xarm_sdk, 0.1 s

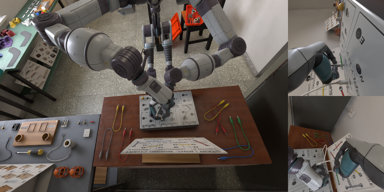R 768 -25 254, 1 0 -100, 64 76 1, 0, tips 24 49 134, 28 65 136, 9 56 78. L 785 -36 85, 87 13 -48, -25 95 -18, 0, tips 22 -42 133, 28 -67 135, 9 -55 79. Base. Camera 1030 -27 799, -49 -12 -86, 3 99 -16
right.set_servo_cartesian([767.6, -24.7, 253.7, 179.7, 0.2, 139.8])
right.set_gripper_position(0)
right.move_thumb(23.5, 49.5, 134.3)
right.move_index(27.7, 64.8, 135.8)
right.move_middle(9.1, 55.9, 78.4)
left.set_servo_cartesian([785.2, -35.7, 85.1, -159.8, 59.0, -148.0])
left.set_gripper_position(0)
left.move_thumb(21.8, -42.3, 133.1)
left.move_index(27.6, -66.8, 134.8)
left.move_middle(8.8, -55.3, 78.8)
base.move(0.0, 0.0, 0.0)

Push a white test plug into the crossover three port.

right.set_servo_cartesian([768.0, -24.6, 253.4, 179.7, 0.2, 139.8])
right.move_thumb(26.8, 66.8, 123.8)
right.move_index(30.7, 48.8, 124.8)
right.move_middle(9.1, 55.9, 78.3)
left.set_servo_cartesian([785.2, -35.7, 86.1, -160.0, 59.0, -148.1])
left.set_gripper_position(2)
left.move_thumb(26.1, -58.2, 125.7)
left.move_index(30.8, -52.7, 126.6)
left.move_middle(8.8, -55.3, 78.6)
